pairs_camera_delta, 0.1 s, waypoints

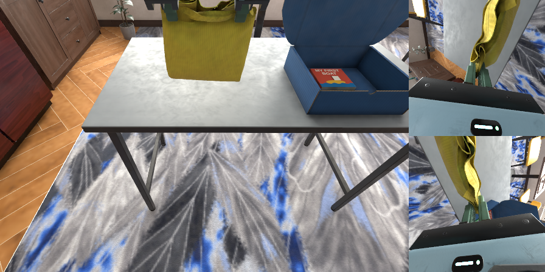R 68 -234 373, 1 9 100, -1 -100 9, 8. L -61 -238 376, 0 8 100, 0 100 -8, 7. Base. Head 0 49. Camera 422, 0 -66 -75

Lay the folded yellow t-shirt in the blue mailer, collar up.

R: position x=+0 y=+0 z=-1 rotation rx=+0.5 ry=+0.1 rz=+0.0 grip=-3 | L: position x=+1 y=+0 z=+0 rotation rx=-0.1 ry=+0.0 rz=+0.0 grip=-2 | base forward=+17 left=-38 turn_left=-0.1 | head pan=+0.0 tilt=+0.3
